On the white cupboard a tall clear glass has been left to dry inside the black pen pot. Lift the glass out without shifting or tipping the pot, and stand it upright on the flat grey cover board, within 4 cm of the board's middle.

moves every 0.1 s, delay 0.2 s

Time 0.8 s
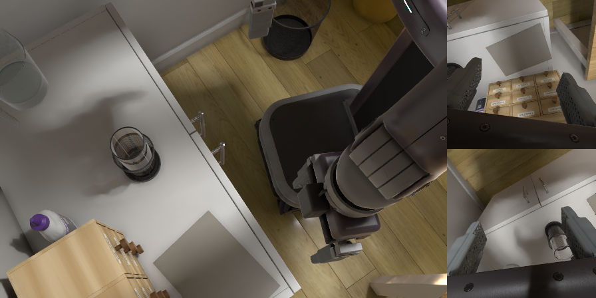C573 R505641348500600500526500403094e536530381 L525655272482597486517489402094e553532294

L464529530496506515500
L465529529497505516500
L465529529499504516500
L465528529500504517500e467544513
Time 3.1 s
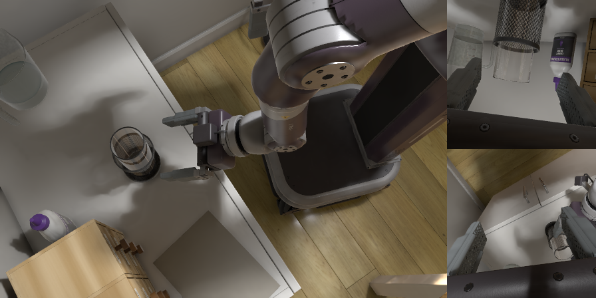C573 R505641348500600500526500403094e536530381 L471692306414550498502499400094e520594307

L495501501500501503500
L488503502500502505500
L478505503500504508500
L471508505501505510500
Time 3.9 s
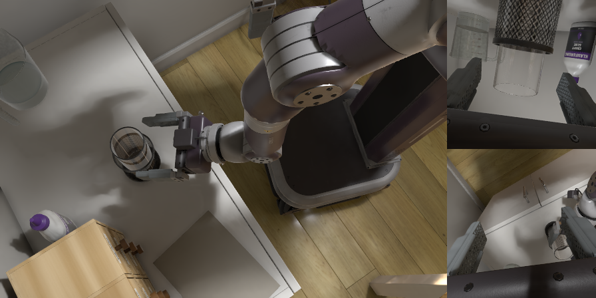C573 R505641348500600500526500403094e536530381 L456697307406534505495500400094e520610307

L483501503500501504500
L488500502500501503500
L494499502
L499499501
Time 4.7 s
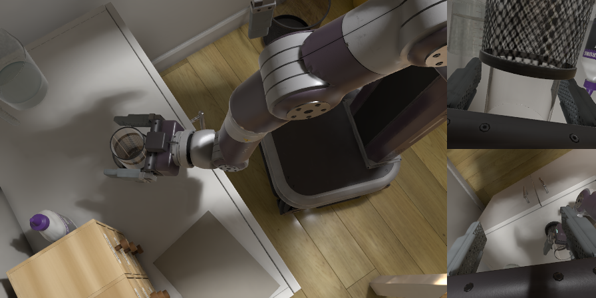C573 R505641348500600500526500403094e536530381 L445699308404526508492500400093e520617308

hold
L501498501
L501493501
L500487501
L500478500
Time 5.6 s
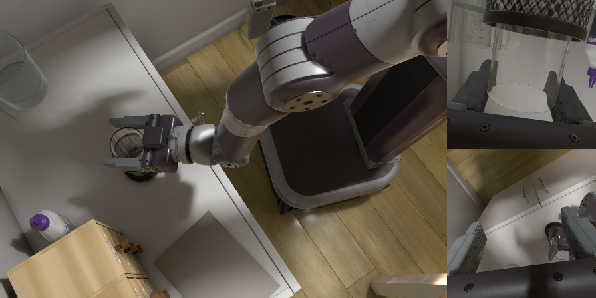C573 R505641348500600500526500403094e536530381 L445689308404526508492500400067e518604308

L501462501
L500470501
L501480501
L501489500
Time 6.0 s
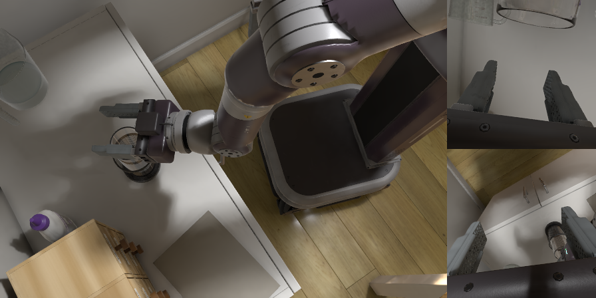C573 R505641348500600500526500403094e536530381 L445672308404526508492500400057e518589308

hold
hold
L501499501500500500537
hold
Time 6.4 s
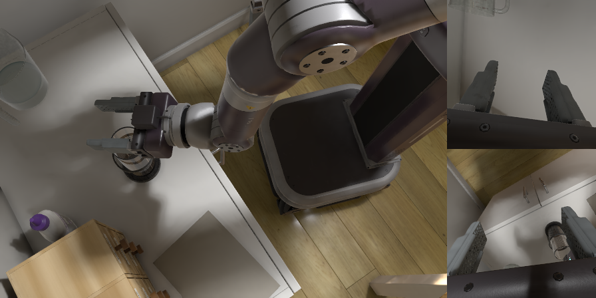C573 R505641348500600500526500403094e536530381 L445669308404526508492500400057e519586307

hold
L501499500
hold
L501502500
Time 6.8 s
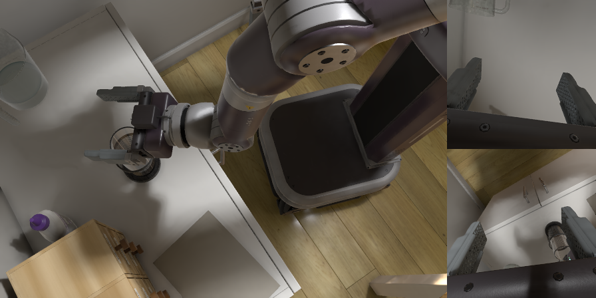C573 R505641348500600500526500403094e536530381 L445669308404526508492500400094e519586308

L501507501
L501515501
L500522501
L500528500
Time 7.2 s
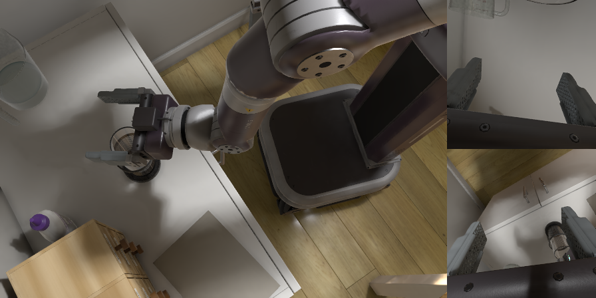C573 R505641348500600500526500403094e536530381 L445672308404526508492500400094e518590307

L501532500
L502534500
L502533501
L502529501
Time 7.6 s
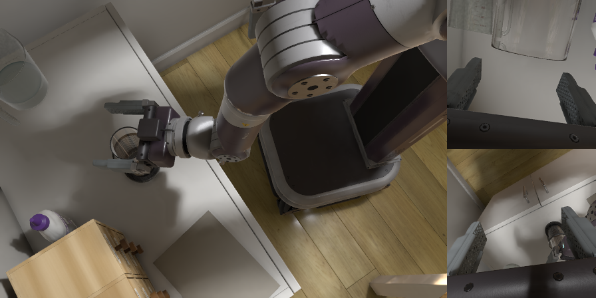C573 R505641348500600500526500403094e536530381 L445686308404526508491500400094e518604307

L501523500
L501518500
L502513500
L502507501
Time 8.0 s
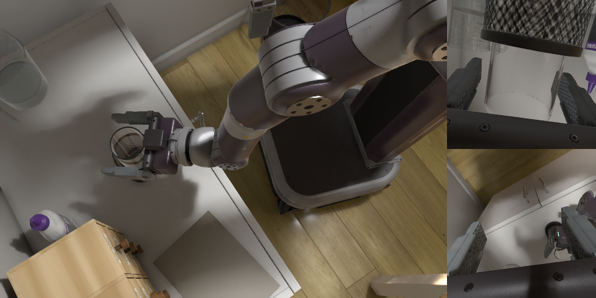C573 R505641348500600500526500403094e536530381 L445697308404526508491500400094e520616308

hold
hold
L500499500500500500463
hold
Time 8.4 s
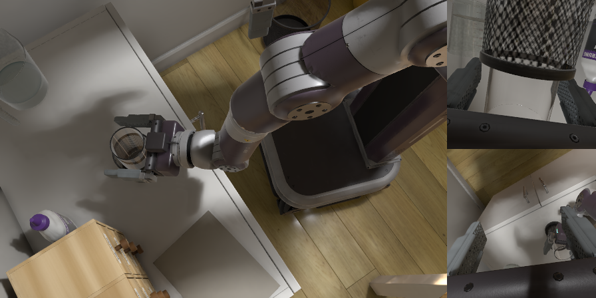C573 R505641348500600500526500403094e536530381 L445699308404526508492500400094e521618308

hold
hold
L501498501
L501493501
L501486501
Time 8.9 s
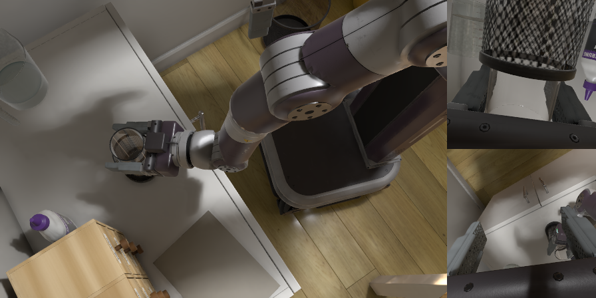C573 R505641348500600500526500403094e536530381 L445699308404526508492500400066e521618308

L501476501
L501468501
L501462501
L500458500
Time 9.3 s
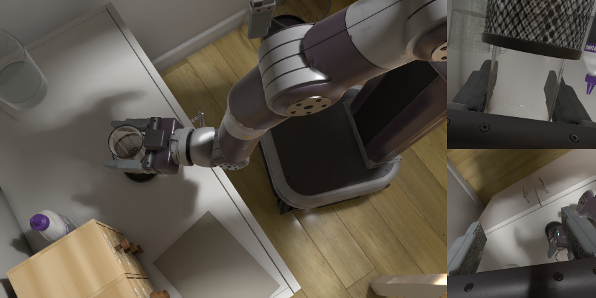C573 R505641348500600500526500403094e536530381 L445692308404527508492500400066e519608308

L500458500
L500461501
L500470501
L500479501
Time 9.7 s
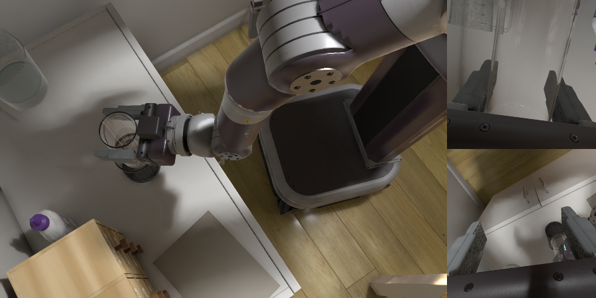C573 R505641348500600500526500403094e536530381 L445676308404527508492500400066e519591307

L500489500
hold
hold
hold
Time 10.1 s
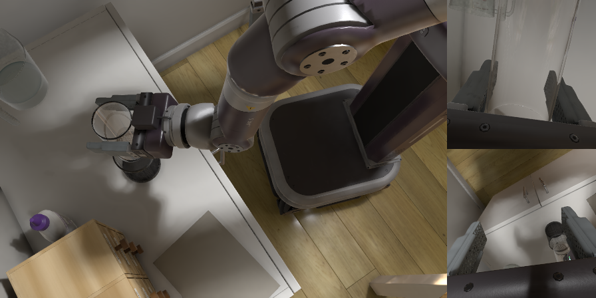C573 R505641348500600500526500403094e536530381 L445669308404526508492500400066e519587307

L502492500
L504486498500499500500
L509482489500496500500
L515481478500493501500
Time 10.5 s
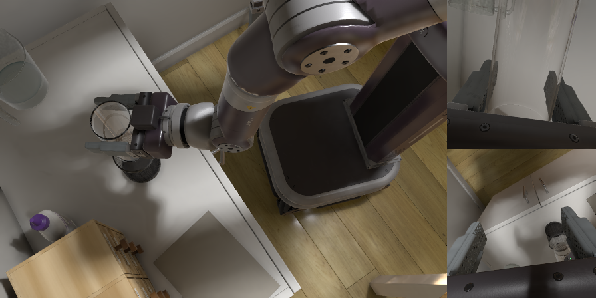C573 R505641348500600500526500403094e536530381 L445666308404526508492500400066e520584307

L522487467500490501500
L528495458500488500500
L530498453500486500500
L531499452500485501500
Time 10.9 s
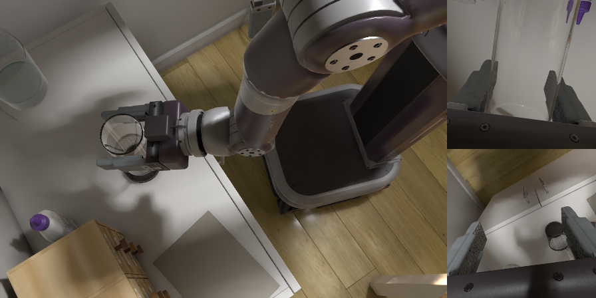C573 R505641348500600500526500403094e536530381 L454661295404526495506500400066e523578302

L531499453500484501500
L532499453500484500500
L532499453500483500500
L533501453500483500500
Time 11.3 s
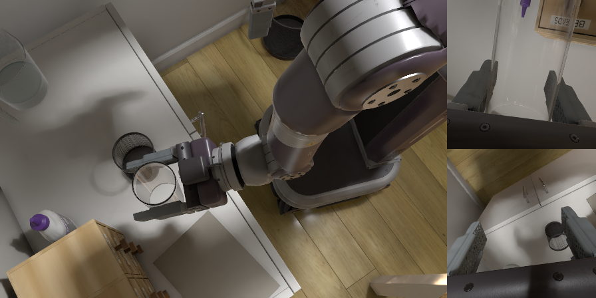C573 R505641348500600500526500403094e536530381 L468661275407526473528500404066e528577293

L531508455500483500500
L529518458500485501500
L524531466500487500500
L519540474500490500500
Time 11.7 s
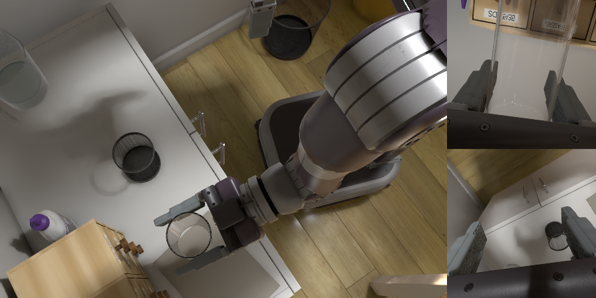C573 R505641348500600500526500403094e536530381 L482665256416526453549500413066e533581285

L513546483501493500500
L509548490501495499500
L507544496
L505536499
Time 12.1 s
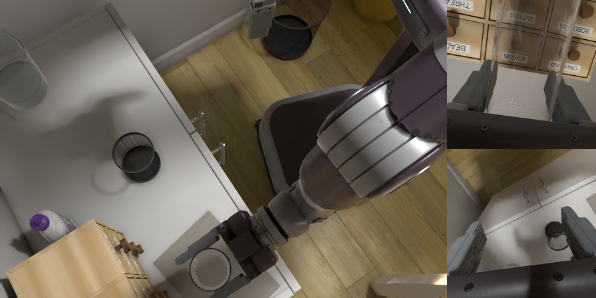C573 R505641348500600500526500403094e536530381 L487685247421525444558500419066e534601281

L503526501
L502518502
L501513502500500500500
L501509501
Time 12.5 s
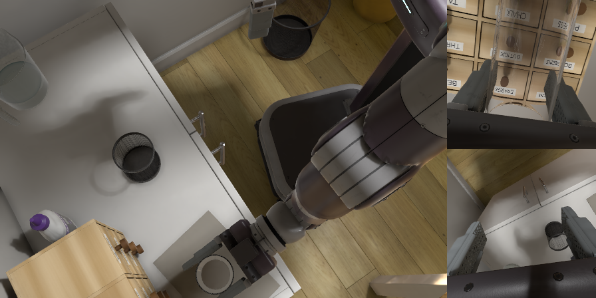C573 R505641348500600500526500403094e536530381 L488697246422526443559500419066e535613282

L501504501
hold
hold
hold
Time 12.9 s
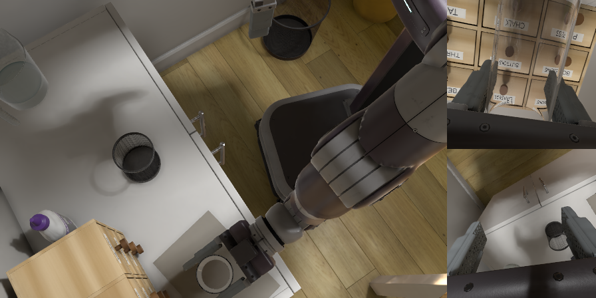C573 R505641349500600500526500403094e536530381 L488699246422525443559500419066e536616282

L502502501500500500528
hold
hold
hold
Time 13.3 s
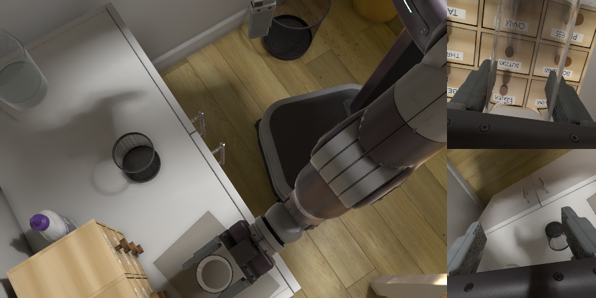C573 R505641348500600500526500403094e536530381 L488700247422526443559499419094e536616282

L503498503
L508497506
L514496511
L521495515
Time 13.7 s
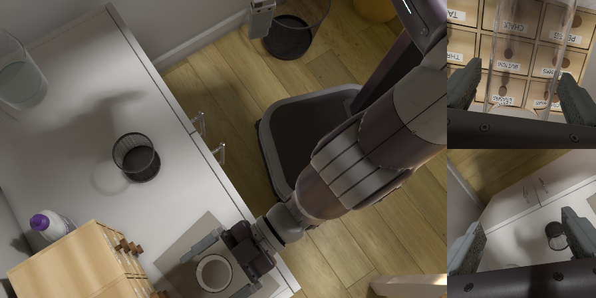C573 R505641348500600500526500403094e536530381 L490700247422526443559500419094e536616282

L526493519
L530490521
L531489521
L528489520
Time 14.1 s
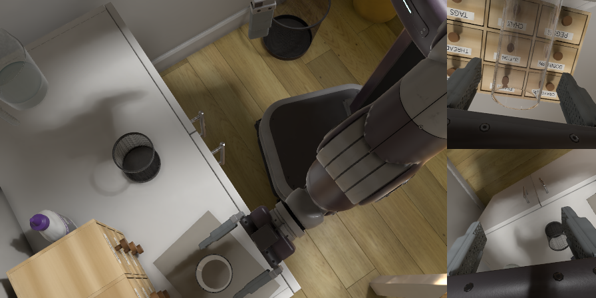C573 R505641348500600500526500403094e536530381 L500697255422526443559500419094e538613283

L522490516
L516492512
L510495507
hold
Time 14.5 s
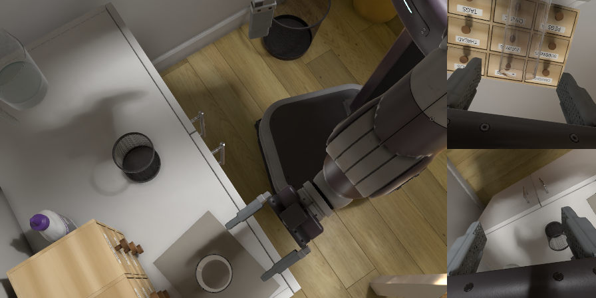C573 R505641348500600500526500403094e536530381 L510693262422526443559500419094e540611285

hold
hold
hold
hold
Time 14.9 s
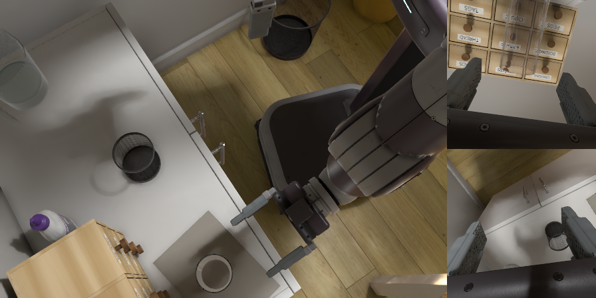C573 R505641348500600500526500403094e536530381 L510693263422526443559500419094e540612285

hold
hold
hold
hold
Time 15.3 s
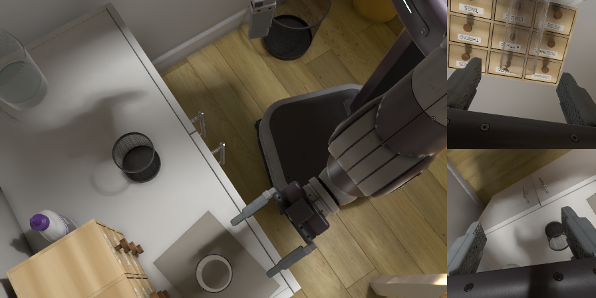C573 R505641348500600500526500403094e536530381 L510693263422526443559500419094e540612285

hold
hold
hold
hold
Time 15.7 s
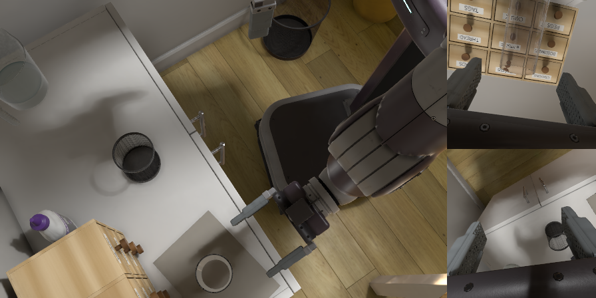C573 R505641348500600500526500403094e536530381 L510693263422526443559500419094e540612285

done
